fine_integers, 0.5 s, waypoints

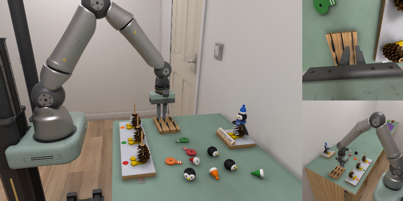R 499 67 78, 0 0 -100, -100 -4 0, 14. Base. Camera 303 -783 485, 16 92 -35, 99 -17 0
49853,6667,7820,-22681,21716,33,1436,0,0,0

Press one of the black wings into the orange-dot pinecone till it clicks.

49866,6702,4508,-22671,21711,37,1437,1,9,0
